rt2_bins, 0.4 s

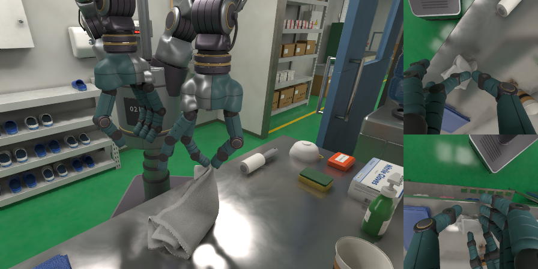R 589 124 205, 0 0 -100, -77 64 0, 49, tips 0 -40 232, 37 38 234, 0 37 234, -37 37 234. L 652 360 170, 0 0 -100, 4 100 0, 1, tips 0 17 231, 37 -125 232, 0 -12 232, -37 -124 232. Camera 1198 378 493, -91 -7 -42, -8 100 1

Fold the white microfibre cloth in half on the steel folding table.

0 128 128 128 128 128 128 192 128 128 128 128 128 128 128 128 128 128 128 128 88 166 68 128 128 128 255 128 128 128 128 128 128 128 128 128 128 128 128
